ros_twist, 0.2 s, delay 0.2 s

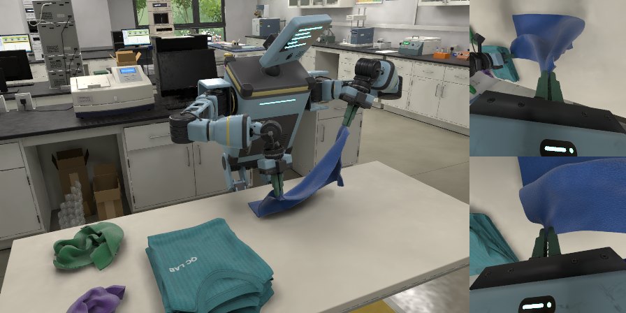R 550 -198 928, 22 3 -97, -15 99 0, 4. L 489 112 1113, 11 -44 -89, 30 87 -39, 3. Base. Camera 1553 -741 1516, -87 33 -37, 37 93 -3

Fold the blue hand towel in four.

right_twist: {linear: {x: -0.002, y: -0.002, z: 0.161}, angular: {x: 0.06, y: -0.22, z: 0.16}}
right_gripper: {position: 0.002}
left_twist: {linear: {x: 0.042, y: 0.061, z: 0.033}, angular: {x: 0.14, y: -0.30, z: -0.32}}
left_gripper: {position: 0.002}
cmd_vel: {linear: {x: 0.000, y: 0.000}, angular: {z: 0.00}}
